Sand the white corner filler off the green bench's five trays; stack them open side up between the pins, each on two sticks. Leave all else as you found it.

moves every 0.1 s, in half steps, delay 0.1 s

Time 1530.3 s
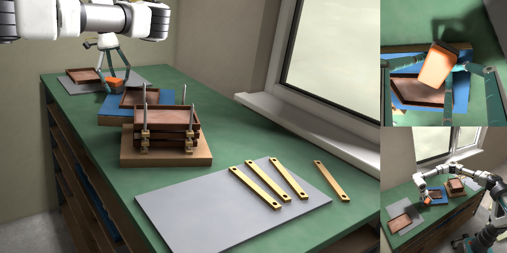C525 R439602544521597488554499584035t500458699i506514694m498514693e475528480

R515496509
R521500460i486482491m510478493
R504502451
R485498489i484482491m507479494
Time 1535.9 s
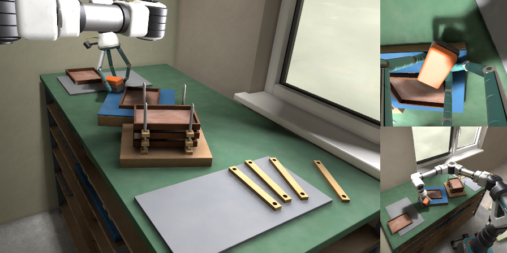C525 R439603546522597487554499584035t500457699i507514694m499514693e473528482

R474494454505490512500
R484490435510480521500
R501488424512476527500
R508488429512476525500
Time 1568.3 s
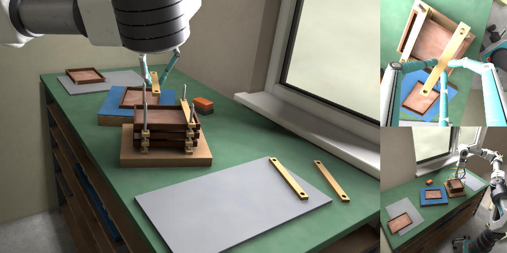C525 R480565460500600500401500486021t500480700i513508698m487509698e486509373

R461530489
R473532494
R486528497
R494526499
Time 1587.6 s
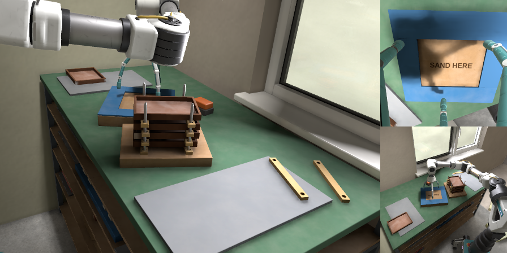C525 R466595532500600500458501409175t500406699i582547699m418547700e487533446

B507491567
B507491570
B507491568
B507492561
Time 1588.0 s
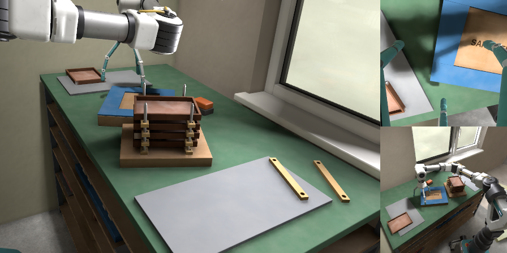C525 R445596555500600500475500403175t500406699i582547699m418547700e481534474

B506494550
B504496536
B502498519
hold
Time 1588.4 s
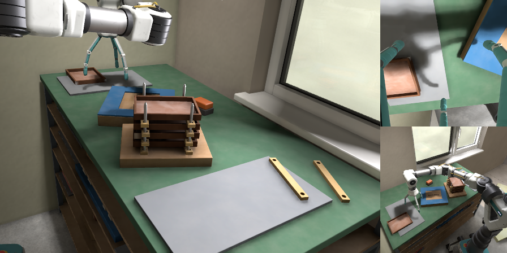C525 R425596570500600500490500400175t500406699i582547699m418547700e473533496

hold
hold
hold
R487498509500494500500
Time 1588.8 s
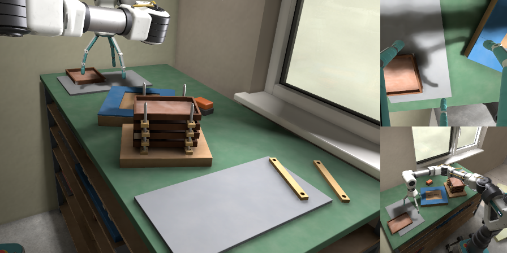C525 R423595571500600500491500400175t500406699i582547699m418547700e473533497

R474496522500486500500
R456496542500476500500
R439498560500468500500
R426498573500460500500
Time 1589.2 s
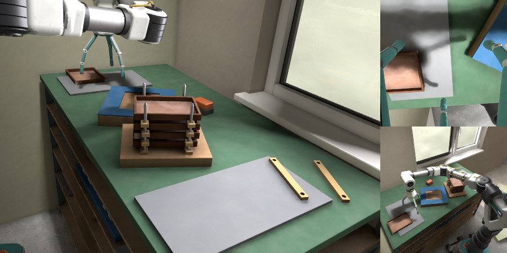C525 R420595574500600500498500400175t500406699i582547699m418547700e469534501

R419498580500456498500
R415496584502454498500
R415496584502454500500
R419496580502456500500
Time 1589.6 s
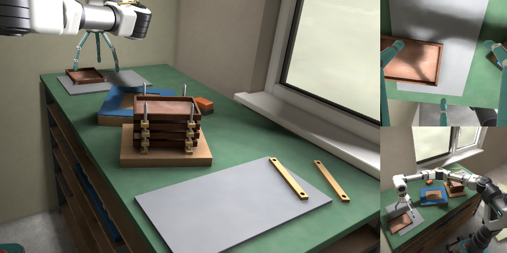C525 R408596587500600499521499402175t500406699i582547699m418547700e455534513

R426498573502458500500
R441496558502466500500
R458496542502476500500
R476496524502486500500
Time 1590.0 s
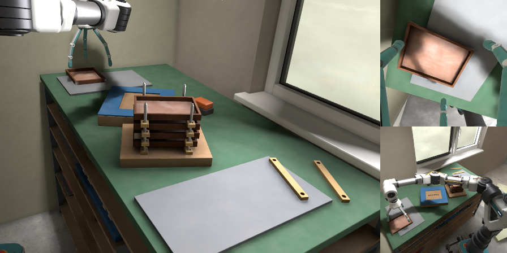C525 R396596600500600499544499410175t500406699i582547699m418547700e438531522

hold
R496498500502498500500
hold
hold
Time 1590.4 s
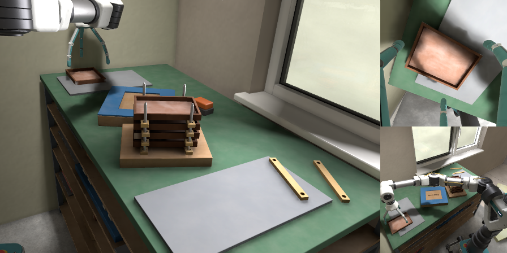C525 R393595603500600500549500413175t500406699i582547699m418547700e434530524

hold
R490516501500498500500
R484536503500496500500
R478560504
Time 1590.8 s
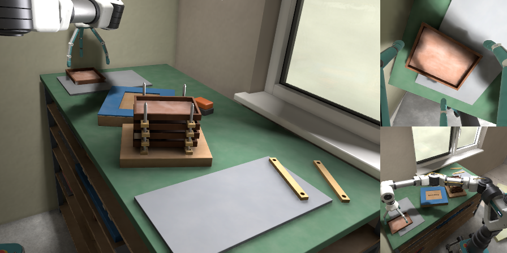C525 R392596603500600500550500413175t500406699i582547699m418547700e434531524

R478570504502496500500
R486564501
R492550501
R496528498500498500500
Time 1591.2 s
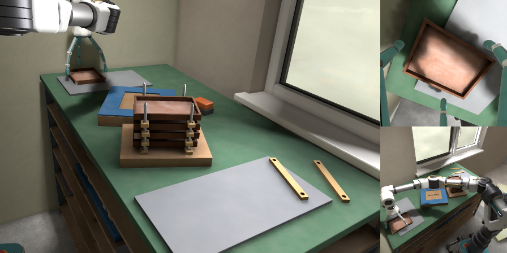C525 R389607604500600500552500414175t500406699i582547699m418547700e430535524

R498514498
hold
hold
hold
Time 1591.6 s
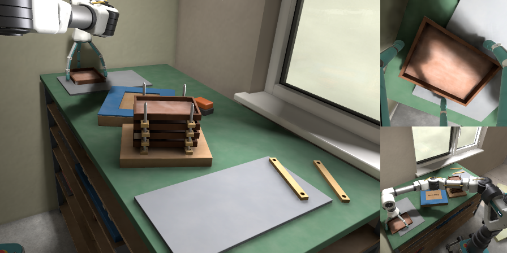C525 R389611605500600500552500415175t500406699i582547699m418547700e430537524

Rt500503500i497498500m502499500
Rt500508500i493496500m507496500
Rt500512500i490494500m510494500
Rt500512500i490494500m510494500
Rt500512500i490494500m510495500
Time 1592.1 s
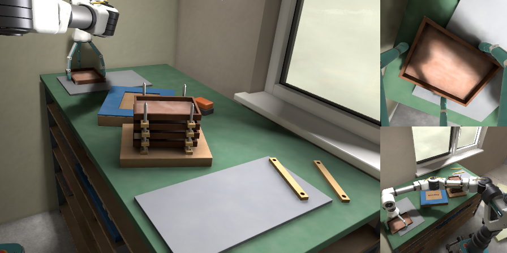C525 R389611605500600500552500415154t500417700i572542700m427542700e430537524

Rt500512500i500501500m500501500
Rt500503501i493497502m507497502
Rt500504501i483492503m517491503
Rt500509502i479488503m521488503
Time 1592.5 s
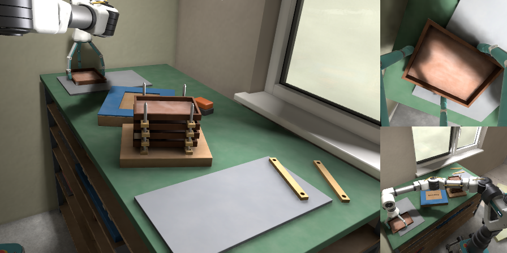C525 R389611605500600500552500415145t500426700i570540700m429540700e430537524

hold
hold
R500478496m520492503
R503458492i480491503m521492503
R522438474500506500500
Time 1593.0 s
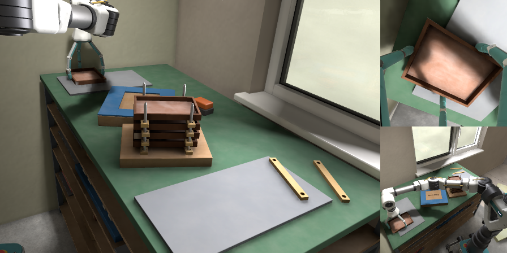C525 R389610605500600500552500415142t500427701i570538700m430538700e430537524

R544434450500510500500i479492503
R570442425500514500500
R586454408500516500500
R595468399500518500500
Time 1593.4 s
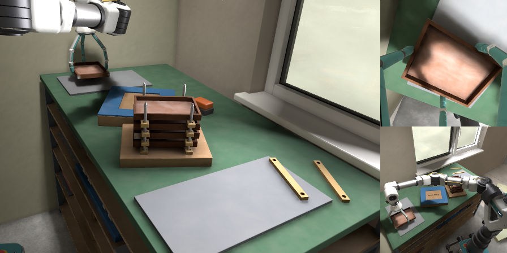C525 R397600597500600501548500412141t500427701i570538700m430538700e440534521

R597476395498520500500
R599484395498520500500
R599486395498520500500i478493502m521493502
R599490393498520500500
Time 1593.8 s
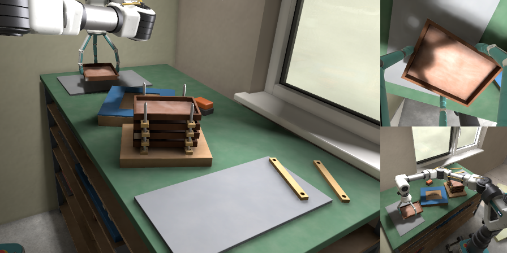C525 R413597580500600501537501407141t500428701i570538700m430538700e461534508

R597490395498520500500
R597494393498520500500
R599496395498520500500
R599496395498520500500
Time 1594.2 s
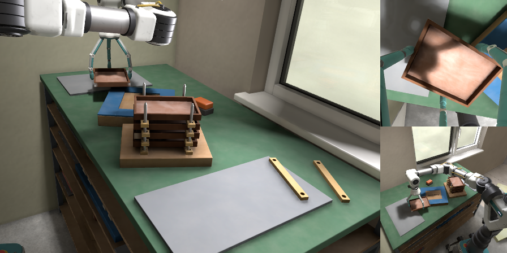C525 R430596563500600501527501404141t500428701i569538700m430539700e478532491

R599496395498520500500
R599494395498520500500
R597496395498518500500i478493502m522493502
R593494399498518500500
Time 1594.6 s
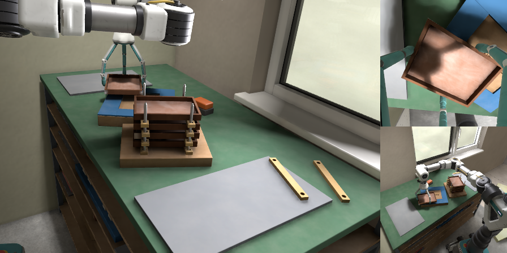C525 R447596546500600501515501401141t500428701i569538700m430539700e490527471

R586496408500516500500
R570496425500514500500
R551496443498510500500
R529496465t500507501m523493503
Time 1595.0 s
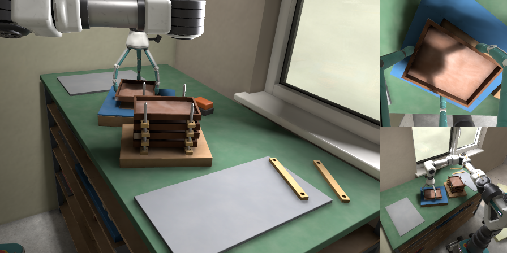C525 R461596532500600501506501400141t500428701i569539700m430539700e496519451

hold
hold
R500496498500502498500
R498496498
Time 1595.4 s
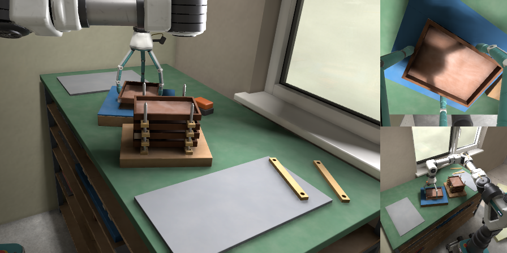C525 R463596529500600500505500400141t500428701i569539700m430539700e497517446

hold
R498496498500500500500
hold
R498498498
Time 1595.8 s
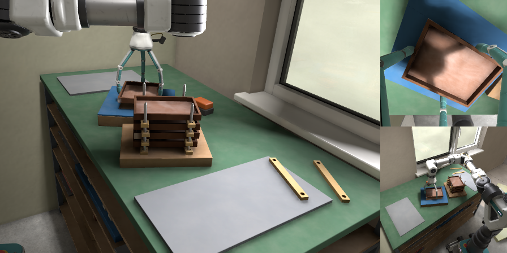C525 R463596529500600500504500400141t500428701i569539700m430539700e497517446

R499508506504500498500
R499518514507498493500
R499526516t500506500i477494502
R499526510506498495500
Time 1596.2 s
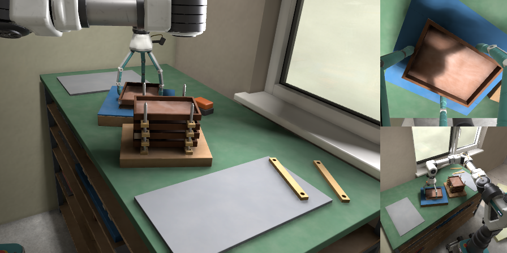C525 R464598531502600502505502400141t500428701i569539700m430539700e497517447

R496518502m524494502
R496510496502500498500m523494503
R493504493
R491500491
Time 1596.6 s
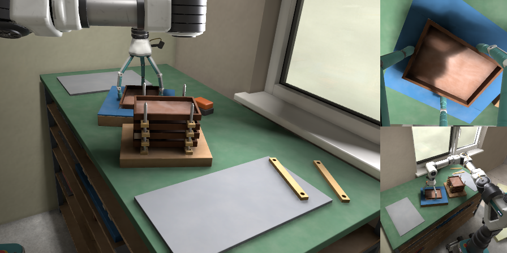C525 R464601532504600504505504400142t500429700i569539700m430540700e497518448

R491498491m524493503
R493498491i478494502
R495498490500500502500t500506501m523494502
R497500492t500506501
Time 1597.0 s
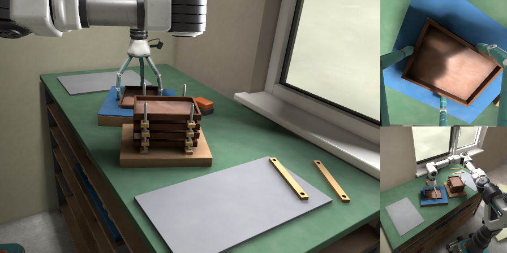C525 R463602531504600504505504400142t500427700i570538700m430539700e497517447

R499500494498500504500m523495502
hold
R500500496
R500500496500498502500
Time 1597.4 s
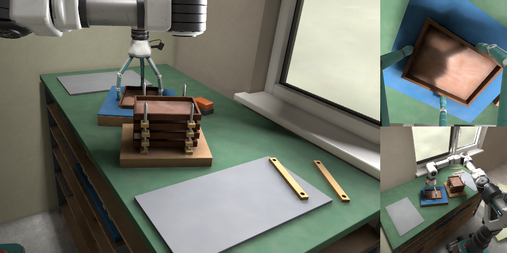C525 R463602531502600504504504400142t500427700i570538700m431538700e497517447

R502500496i477496502
R502500496500500502500t500506501
R501500494500500502500i476495502
Ri477495502
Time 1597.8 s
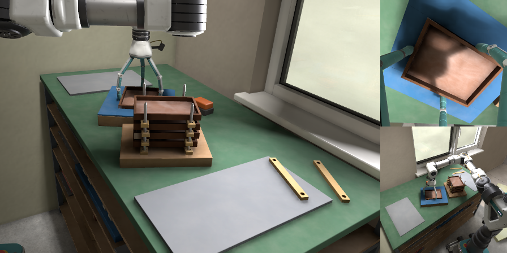C525 R463602531501600504505504400142t500427700i570538700m430538700e497517447

hold
hold
R498496498
hold
hold
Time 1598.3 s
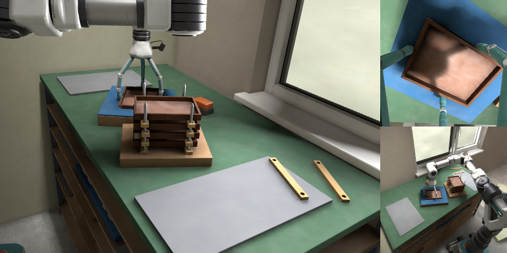C525 R463603531500600504505504400142t500427700i569538700m430538700e497517446

hold
Ri477496502
hold
Rm523496502
hold
Rt500504500i484497502m516497502
Rt500501500i495499501m505499501
Rt500499500i501500500m499500500
Rt500499500i501501500m499501500
Rt500498500i501501500m499501500
Rt500498500i502502500m499502500
Rt500491500i505504500m495504500
Rt500486500i508506500m492507500
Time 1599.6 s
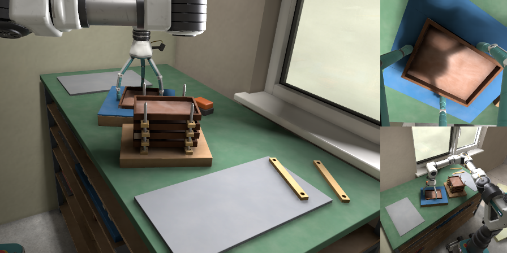C525 R463602531500600504505504400148t500424700i572539700m428539700e497517446

Ri505504500m494505500
Rm499502500
Ri499501500
Rt500499500
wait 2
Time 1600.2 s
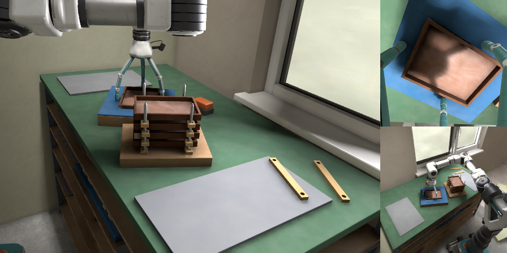C525 R463602531500600504505504400169t500409700i579546700m421545700e497517446

R498482498t500502500i498498500m502499500
R502466496t500507500i493496500m507496500
R518448496500508500500t500510500i490494500m510495500
R536442497498516500500t500510499i491495499m509495499
R562454500498528500500t500510499i491495499m509495499
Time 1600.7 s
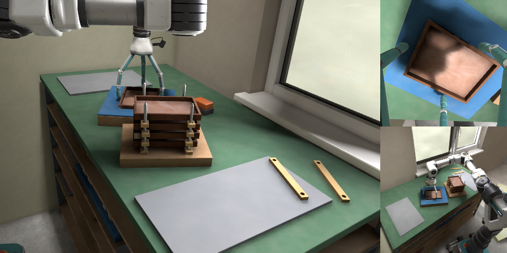C525 R464598531500600504504504400153t500416700i571541700m429541700e497516445

R581472503498538500500t500510500i490494500m510494500
R595488504498544500500t500512500i489494500m511494500
R601494503500546500500t500512500i489494500m511493500
R601496503500544500500t500511500i489494500m510494500
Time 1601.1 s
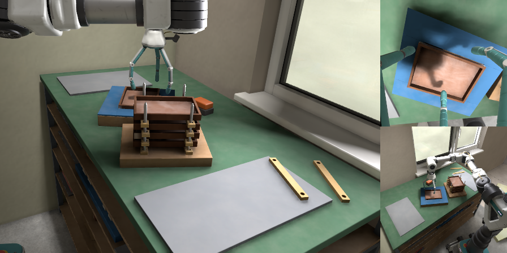C525 R476593531500600502485502401123t500431700i558534699m442534699e497514443

R601498503500544500500t500512500i491494500m509494500
R600500501498546500500t500505500i495497500m505497500
R600502501498546500500t500505500i497498500m503498500
R599502503498546500500t500503500i495498500m504498500
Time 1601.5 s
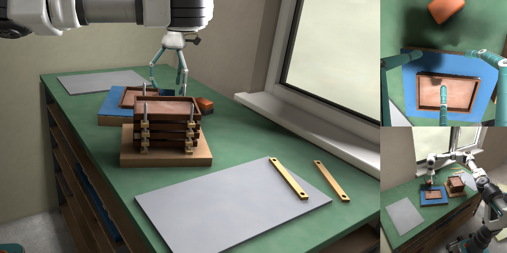C525 R493593532500600502460502408096t500445700i547527699m453527699e497513441

R597504503500544500500t500508500i489494500m510494500
R593508502500542500500t500502500i498499500m502499500
R584510500500538498500t500499500i504502500m497502500
R566510500500532498500
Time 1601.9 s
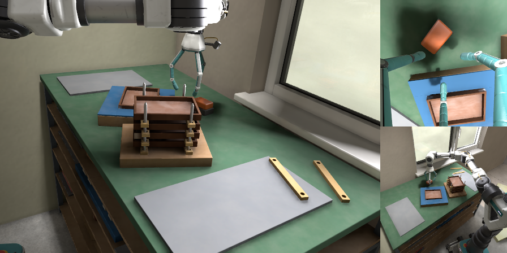C525 R509594533499600501438500421081t500451700i539523699m460523699e497514443

R546508500500524498500
R526506500
hold
hold
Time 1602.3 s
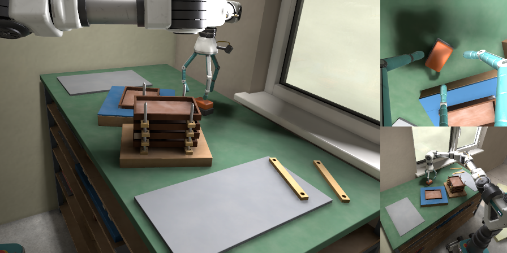C525 R519596533500600500427500432091t500448700i545526699m455526699e497515445

hold
hold
R496510500
R496526500
R496548502
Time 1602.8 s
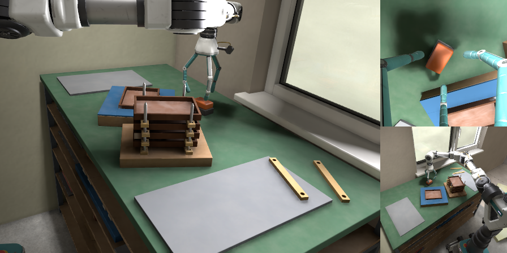C525 R519597533500600500427500432091t500448700i545526699m455526699e497516446

R498562500
R498566500
R498560498
R498548498500500500500
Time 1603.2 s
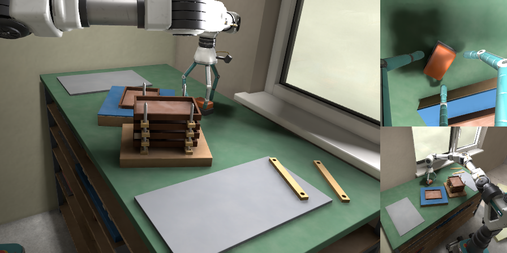C525 R519606534500600500427500432091t500448700i545526699m455526699e497517447

R498534498
R498520496
hold
hold
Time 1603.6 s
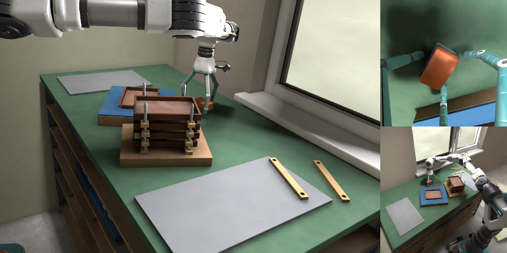C525 R519614534500600500427500432091t500448700i545526699m455526699e497518449

hold
Rt500503500i498498500m503499500
Rt500508500i493496500m507496500
Rt500512500i489494500m510494500
Rt500512500i489494500m510494500
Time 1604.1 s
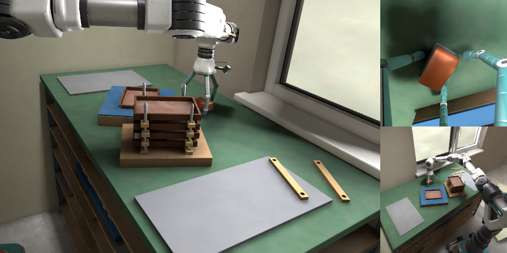C525 R519614534500600500427500432085t500452700i543524699m458525699e497518449

Rt500512500i490494500m510494500
Rt500499500i496497500m510494500
Ri502500500m510493500
Rt500504499i499498500m500498500
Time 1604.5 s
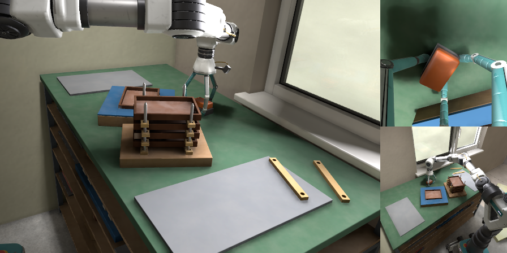C525 R519614534500600500427500432063t500460700i532520700m469520700e497518449

Rt500520496i484490496m509493497
Rt500531493i470482491m521485492
Rt500537490i464475486m534476486
Rt500536490i477475490m527474488
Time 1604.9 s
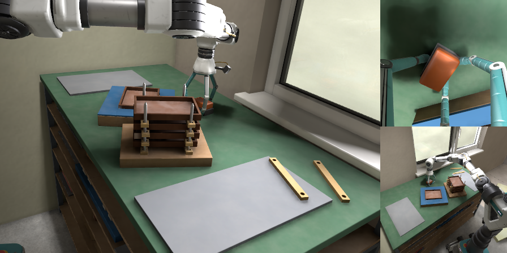C525 R519614534500600500427500432052t500462699i522519698m477519698e497518449

Rt500534491i491474494m514474492
Ri497473495m506473494
Ri498473495m504473494
Rt500536490i498473495m502473494
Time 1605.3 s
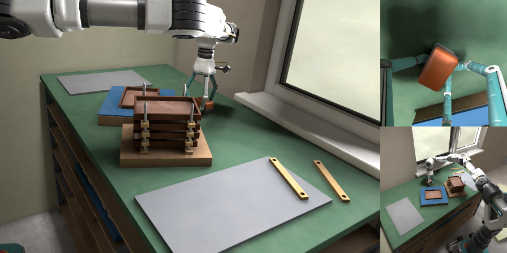C525 R519614534500600500427500432040t500460699i511517695m490517695e497518449

Ri482481491m517480491
R498486498
R498468498
R496440498500498500500t500535491i488478492m513478491
